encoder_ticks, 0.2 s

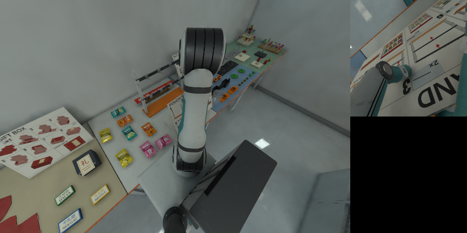R joints 46 18 107 -12 67 -38, 345 -357 275, -26 1 -96, 96 -4 -26, 0, tips 0 -7 145, 102 -33 139, 6 6 147, -5 6 147, -102 -33 138. Torso joints 708. Base. Camera -6 136 864, 42 -39 -82, -68 -73 0
2567,2258,3260,1917,2805,1619,0,0,-7,145,102,-33,139,6,6,147,-5,6,147,-102,-33,138,708,0,0,2048

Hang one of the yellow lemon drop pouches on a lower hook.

2573,2257,3260,1933,2823,1678,11,0,12,132,96,-31,143,-8,-12,132,8,-11,131,-100,-32,140,708,0,0,2048
